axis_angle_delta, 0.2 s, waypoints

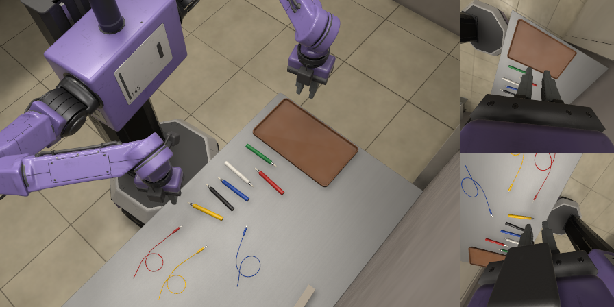R 413 -263 169, 0 -1 -100, -90 -44 0, 22. L 548 136 227, 0 0 -100, 99 15 0, 22. Camera 793 -459 1120, -30 35 -89, 82 57 -6

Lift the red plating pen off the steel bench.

right position: 0.1 -0.5 -1.4; rotation: -0.44 0.00 -0.90 6.1
left position: 0.0 0.0 0.0; rotation: 0.00 0.00 -1.00 29.5
